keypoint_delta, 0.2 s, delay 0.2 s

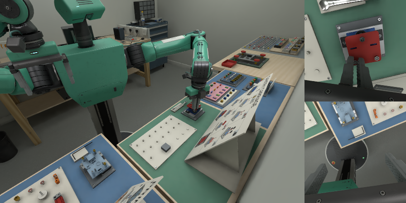R -328 215 419, 0 100 0, -85 0 -52, 110. L 201 490 634, 0 100 0, 92 0 38, 8. Camera 556, -3 58 82, 100 5 0

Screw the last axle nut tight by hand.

R500500500500500500500500500 L500500500510500503489500496
